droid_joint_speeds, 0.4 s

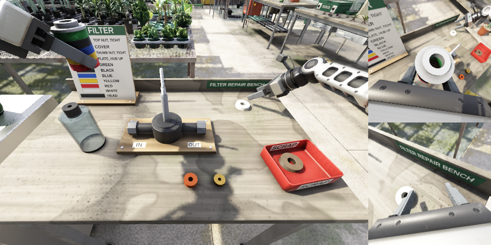R joints 81 39 -89 41 126 -52 -59, 678 -304 36, 50 50 -71, 71 -71 0, 76. L joints 112 72 -83 116 107 -66 3, 449 212 270, 50 -50 -71, -70 -71 0, 54. Torso joints 363. Base. Head 0 43. Camera 123 0 391, 73 0 -69, 0 -100 0

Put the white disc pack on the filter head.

[0.13, 0.21, -0.09, 0.54, -0.18, 0.13, 0.40, 0.31, 0.00, 0.00, 0.00, 0.00, 0.00, 0.00, 0.00, 0.56, 0.000, 0.000, 0.000, 0.000, 0.00, 0.00]
